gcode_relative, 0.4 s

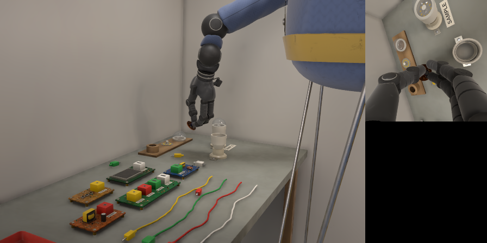R 531 -740 135, 25 -33 -91, -77 50 -39, 2, tips 0 -13 177, 15 10 177, -15 14 178. Base. Camera 137 569 408, 32 -93 -20, -94 -33 2

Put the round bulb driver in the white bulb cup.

G91 G1 X-30.8 Y0.0 Z-0.4 A-6.6 B13.0 C22.5 S0.6
